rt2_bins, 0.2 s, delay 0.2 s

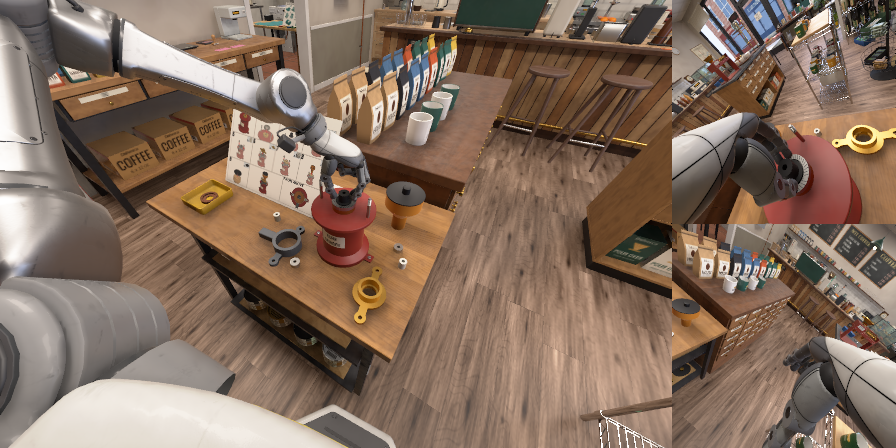R 406 -388 444, 0 0 -100, 100 0 0, 104, tips 9 -10 133, 25 112 135, 7 113 135, -11 113 131. L 542 206 192, 0 0 -100, -47 88 0, 30, tips 15 -28 134, 25 -74 136, 7 -74 136, -11 -44 71. Base. Head 25 45. Camera 128 33 546, 64 30 -71, 42 -91 0

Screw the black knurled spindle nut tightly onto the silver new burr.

0 128 128 128 128 128 128 0 128 128 128 128 128 128 128 128 128 128 128 128 128 128 128 128 128 128 242 128 128 128 128 129 128 128 129 128 128 128 128 128 128 128 128 128
